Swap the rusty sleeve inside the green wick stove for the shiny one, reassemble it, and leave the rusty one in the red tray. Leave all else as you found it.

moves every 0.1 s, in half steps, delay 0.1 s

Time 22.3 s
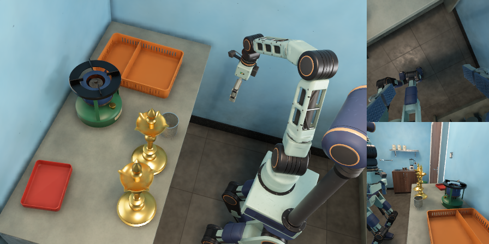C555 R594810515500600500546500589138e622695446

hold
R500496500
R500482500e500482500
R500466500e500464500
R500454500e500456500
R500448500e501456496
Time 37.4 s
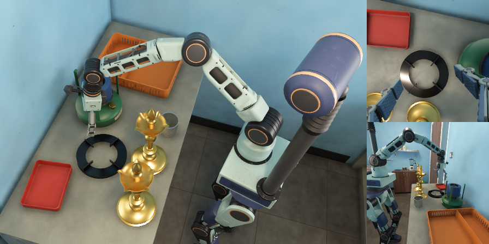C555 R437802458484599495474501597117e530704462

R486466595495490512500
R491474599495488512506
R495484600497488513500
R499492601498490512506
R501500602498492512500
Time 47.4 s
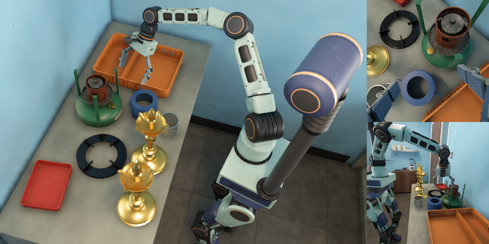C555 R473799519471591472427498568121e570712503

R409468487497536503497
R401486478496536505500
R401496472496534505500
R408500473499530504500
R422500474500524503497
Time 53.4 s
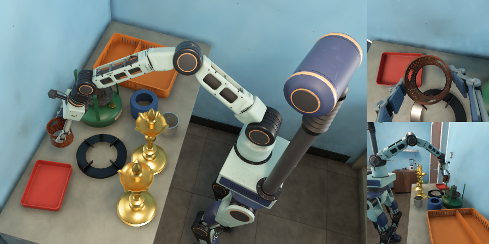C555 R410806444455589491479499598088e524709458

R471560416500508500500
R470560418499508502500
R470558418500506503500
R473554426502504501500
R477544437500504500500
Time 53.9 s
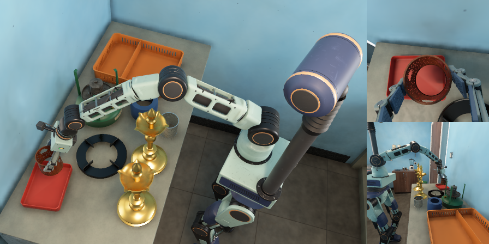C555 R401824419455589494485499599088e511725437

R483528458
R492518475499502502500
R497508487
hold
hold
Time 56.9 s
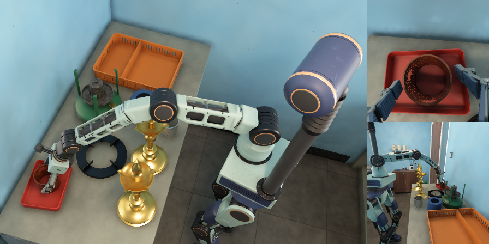C555 R399841413455589495487499599114e507738431

R502452501
R506438505
R521432525500498500500
R538438545500494497500e530426551
R551448563500492497500e536426566
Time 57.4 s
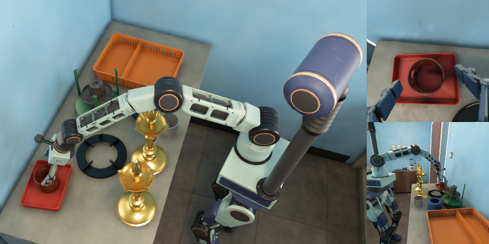C555 R402827417454589495486499599114e510727433

R559456573500492497500e542428569
R565460575500492497500e546436570
R564460576503492497500e552442566
R564462576503490497500e553450565
R562462575501490496500
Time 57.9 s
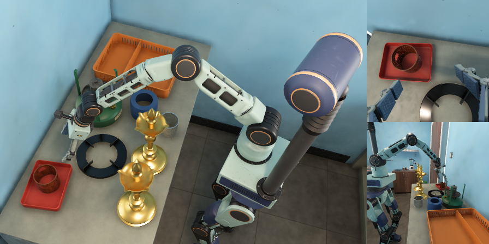C555 R419815436456590492479498598114e522708451

R564460576500492497500
R564460576500492497500
R562462575501490496500
R564462576501490496500
R562462575500492497500
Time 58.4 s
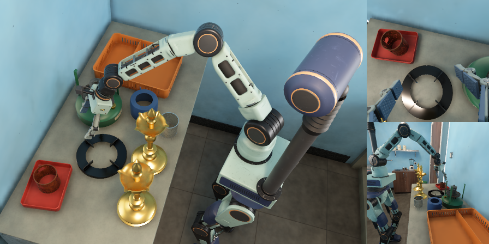C555 R438803458459591489470498595114e543695469

R564460576500492497500
R562462575501492496500
R565464575501492496500
R570468572500490497500
R574476567500490497500
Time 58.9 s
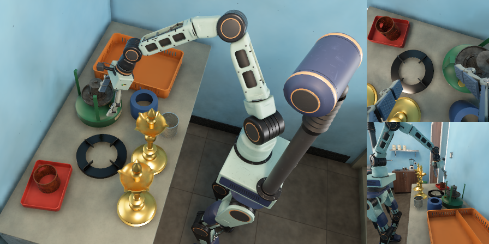C555 R455794476462591487463498593114e557690477

R581488562501490496500
R586502553501490496500e568494525
R592516543501488496500
R595530532501488496500
R592542517500490497500
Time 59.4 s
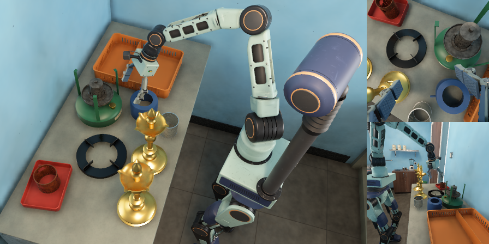C555 R478793490466593484454498589114e576687484

R590552507501490498500
R585560498503490497500
R584566492501492496500
R581568487500492497500
R578566487500492497500
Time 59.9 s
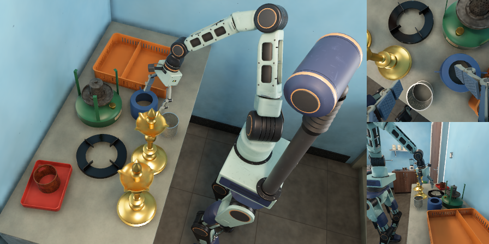C555 R505811490469593482445498584114e591688488

R567556488501492496500
R557548490501494496500
R542536493
R527522496501498498500
hold
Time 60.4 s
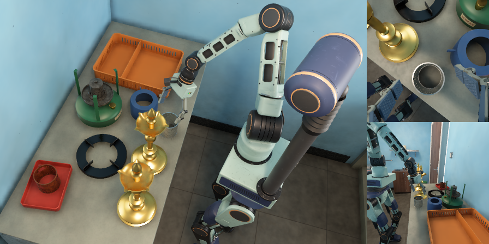C555 R518822487471594481442498581114e595690490

hold
hold
R500500500
R500502500
R500508500
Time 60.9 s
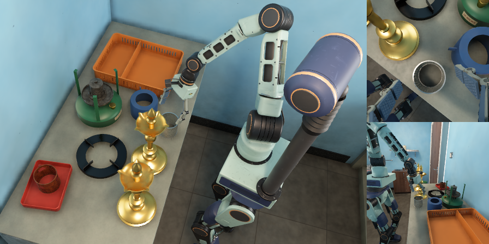C555 R519822487472594481441498581114e595690490

R500518500
R501532498497500500500
R503544500
R502546501
R500544500
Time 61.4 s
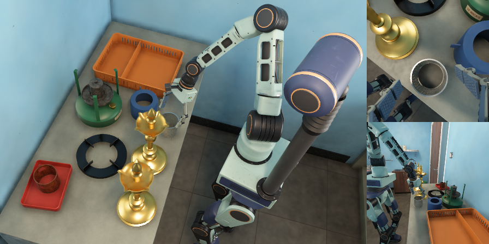C555 R519830487471594480441500581114e592694494

R500542500
R500540500
R500530500
R500520500
hold
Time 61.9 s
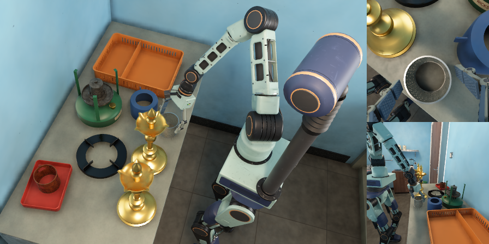C555 R519840487471594480441500581114e587701499

R500502500
R500500500
hold
R500500500500500500460
R500500500500500500460
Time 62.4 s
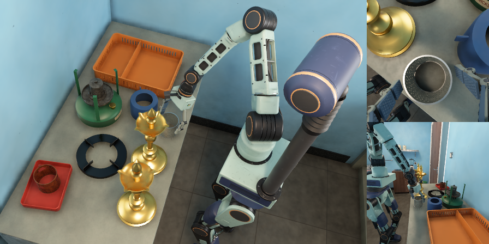C555 R519841487472594480441499581114e586701500

R500500500500500500460
R500500500500500500460
R500500500500500500460
R500500500500500500490
R500500500500500500490
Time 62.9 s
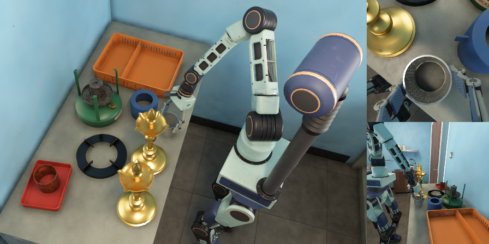C555 R519841487472594480441499581088e586701500

R500500500500500500490
hold
hold
hold
hold
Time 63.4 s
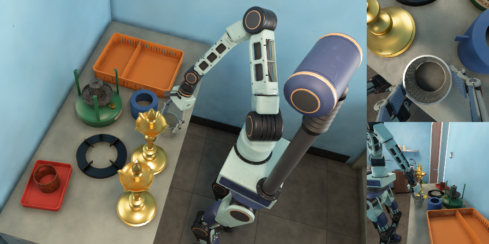C555 R519841487472594480441499581088e586701500

R500490500
R500476500
R499454502
R497436500
R492424501
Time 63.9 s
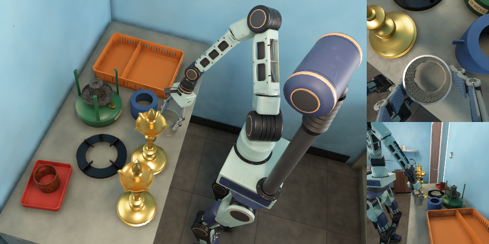C555 R519834487472594480441499581088e588698497

R485418503
R476418506
R467420509499502502500
R454418511499504502500
R444416514499508502500
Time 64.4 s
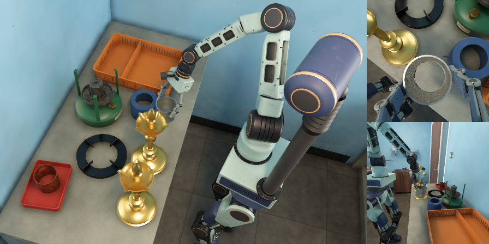C555 R511810489471594481443499582088e595686486

R435420516500508500500e484488484
R427426520500508500500e474496494
R421434523499508502500e463500498
R417442522499508502500e455504501
R413450524500510500500e448512506
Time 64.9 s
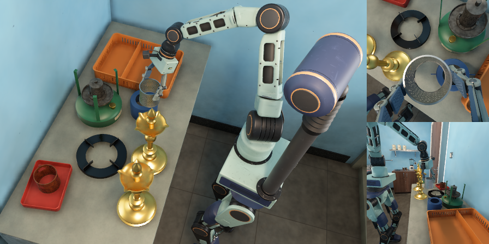C555 R493792494470594482448500586088e590685484

R409456525502510501500
R405466527502508501500
R402472528502508501500
R399482528500510503500
R399490528500510503500
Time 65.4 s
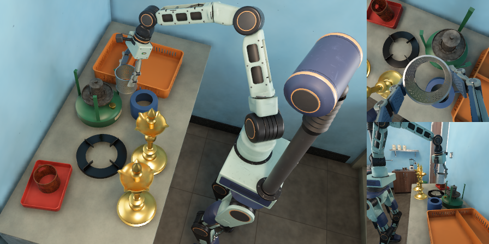C555 R465781503469594485456500590088e568694488

R402498528502508501500
R402500528502508501500
R411502525503508503500
R430502522503508503500
R450498516
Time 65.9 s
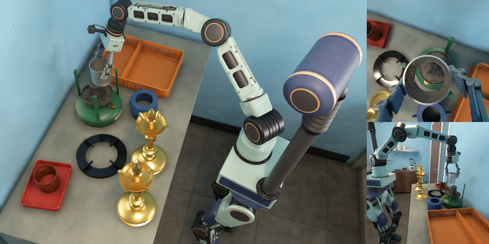C555 R441781510468594488463500593088e545709487

R468500510500502503500
R485500506
hold
hold
hold
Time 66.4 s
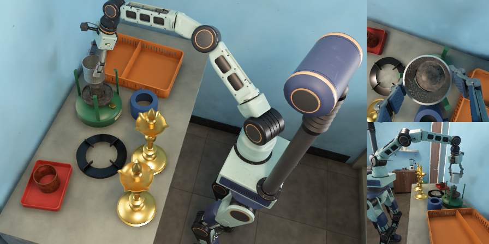C555 R436781511467594488463499593088e541713486

hold
hold
R500508500
R502522501
R502546501
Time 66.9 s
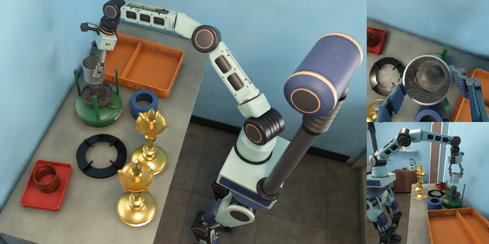C555 R437784511467594488463499593088e541714487

R502562501
R502574501e500524518
R499578502e499530517
R500574500e496528515
R500562500
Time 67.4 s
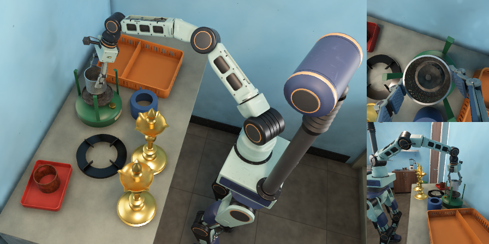C555 R437801511467594488463499593088e541719490

R502544501
R500532500
R500522500
R500516500
R500508500
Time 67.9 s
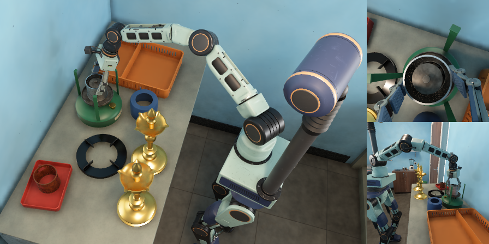C555 R437812511467594488463499593088e540723492

hold
hold
R500502500500502500526
hold
hold
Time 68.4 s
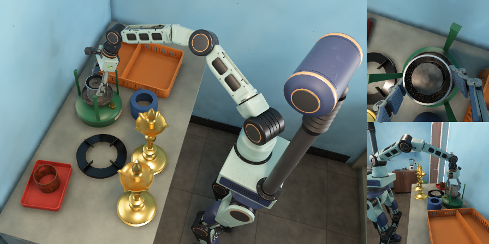C555 R437812511467594488464499593094e540723492

hold
hold
hold
hold
hold
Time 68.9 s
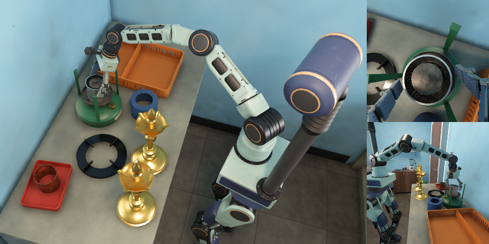C555 R437812511467594488464499593114e540723492

R500490500
R500478500
R503456500
R507440501498498499503
R526432500498490499500
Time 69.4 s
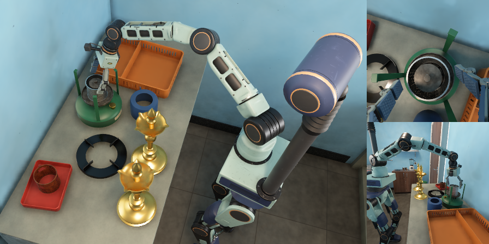C555 R437805511467594488464499593114e541721491

R548434501500482500506
R573446503500476500500
R590460502499472502505
R597484502497470500500e584470531
R603504505498468499505
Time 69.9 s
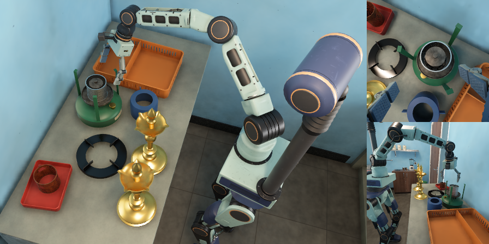C555 R455791511469593482446499584127e554709494

R600522505498468499500
R595534501497466500503
R584554502497466500500
R569572505497466500500
R548586501498468499500
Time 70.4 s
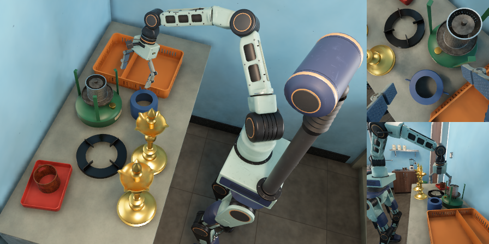C555 R480800512475593472423499564134e574707501

R534592500498470499503
R523584501500474500500
R519570503500480500500
R514548502500486500500
R507528501500492500500
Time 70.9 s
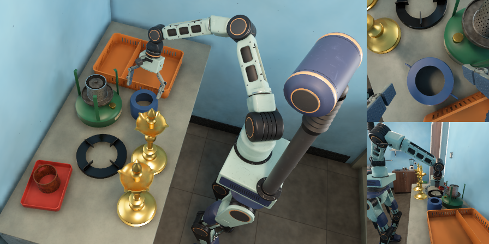C555 R488822512483592466410499543137e575720509

R503514500
hold
hold
hold
R500506500500498500500
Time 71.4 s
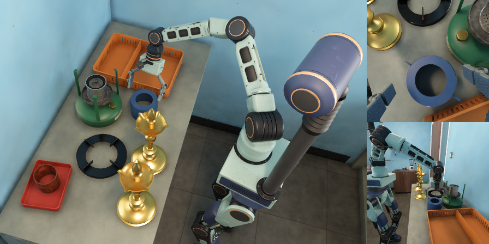C555 R488825512484592466409499541137e574722509

R499516502500496500500e498518506
R500532503501492498500
R502544501501492498500
R500546500500494500500
R500544500
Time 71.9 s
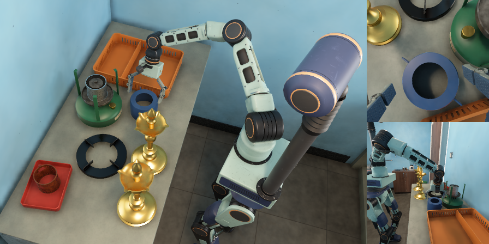C555 R489832512486593465407500536137e573727511

R499542502
R500538500
R500530500
R500520500
R500510500
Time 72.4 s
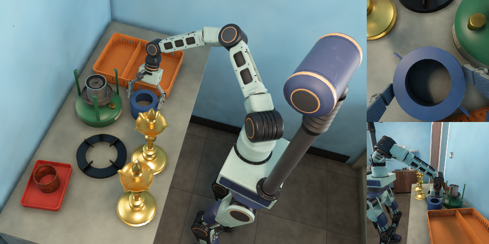C555 R488843512486593465406499535137e570734512

R500504500
hold
hold
R500500500500498500460
R500500500500498500460
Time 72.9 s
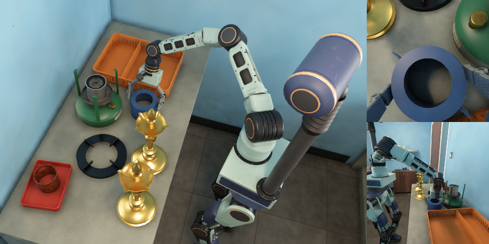C555 R488843512486593465406499535137e570734512

R500500500500500500460
R500500500500500500460
R500500500500500500490
R500500500500500500490
R500500500500500500490
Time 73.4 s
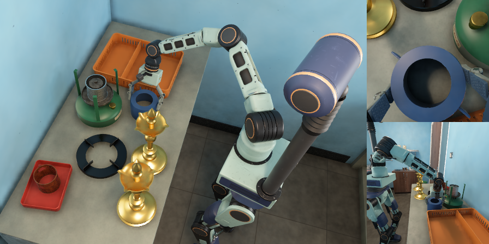C555 R488843512486593465406499534128e570735512

hold
hold
hold
hold
R500490500
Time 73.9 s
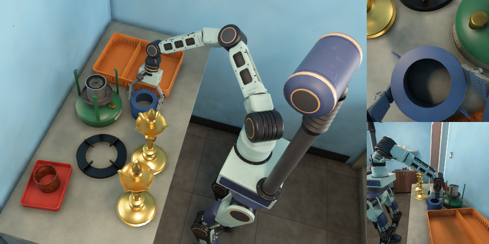C555 R488843512486593465406499534128e570734512

R500474500
R500450500
R498432499
R501418498
R501412498e516458490
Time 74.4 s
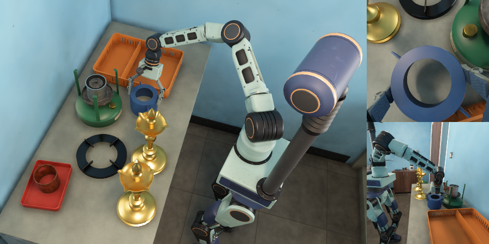C555 R488829512486593465406499534128e572726510

R500408500
R500412500
R500412500
R500412500
R496410499
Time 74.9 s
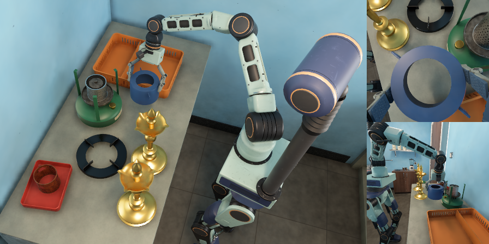C555 R488807512486593465406499535128e576716507

R488414498498502499500
R476420498498508499500
R460426498500514500500
R444438495500524500500
R431450495500534500500
